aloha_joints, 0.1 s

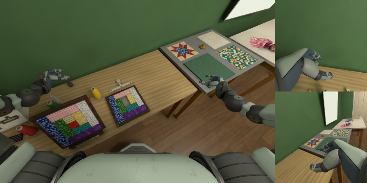R joints 154 61 -29 122 -38 29 -7, 499 -381 275, 68 57 -46, 65 -76 0, 34, tips 13 7 105, 13 71 106, 5 36 62, -8 34 55. L joints 149 37 -40 124 -53 29 9, 498 384 323, 67 -57 -47, -65 -76 0, 33, tips 13 -8 105, 13 -71 105, 6 -36 62, -8 -34 55. Torso joints 811. Base. Head 0 58. Camera 122 -2 750, 53 0 -85, 0 -100 0
[2.607, 0.637, -0.691, 2.156, -0.925, 0.513, 0.161, 0.41, 0.013, -0.008, 0.105, 0.013, -0.071, 0.105, 0.006, -0.036, 0.062, -0.008, -0.034, 0.055, 2.691, 1.063, -0.500, 2.131, -0.656, 0.503, -0.128, 0.42, 0.013, 0.007, 0.105, 0.013, 0.071, 0.106, 0.005, 0.036, 0.062, -0.008, 0.034, 0.055, 0.811, 0.000, 0.000, 0.000, 0.001, 1.014]

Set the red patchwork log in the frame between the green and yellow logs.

[2.609, 0.638, -0.694, 2.159, -0.928, 0.512, 0.158, 0.42, 0.013, -0.007, 0.105, 0.013, -0.071, 0.105, 0.006, -0.036, 0.062, -0.008, -0.034, 0.055, 2.694, 1.062, -0.505, 2.134, -0.659, 0.503, -0.131, 0.41, 0.013, 0.008, 0.105, 0.013, 0.071, 0.106, 0.005, 0.036, 0.063, -0.008, 0.034, 0.055, 0.811, 0.007, 0.027, 0.110, 0.000, 1.012]
